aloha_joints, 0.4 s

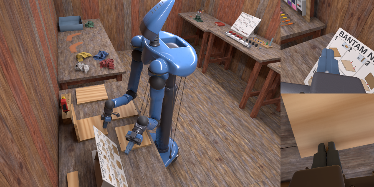R joints -41 13 101 -10 -102 38, 458 61 49, 26 0 -97, -1 -100 0, 6. L joints 49 -4 142 3 -63 -2, 397 559 303, 67 69 -27, 72 -70 0, 0. Torso joints 612. Base. Camera 578 1312 1300, -26 -76 -60, -95 31 2
[0.847, -0.069, 2.478, 0.049, -1.108, -0.035, 0.00, -0.713, 0.230, 1.756, -0.175, -1.787, 0.665, 0.06, 0.612, 0.000, 0.000, 0.000]

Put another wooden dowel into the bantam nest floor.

[0.846, -0.068, 2.477, 0.048, -1.109, -0.035, 0.00, -0.712, 0.227, 1.746, -0.175, -1.775, 0.667, 0.00, 0.612, 0.000, 0.000, 0.000]
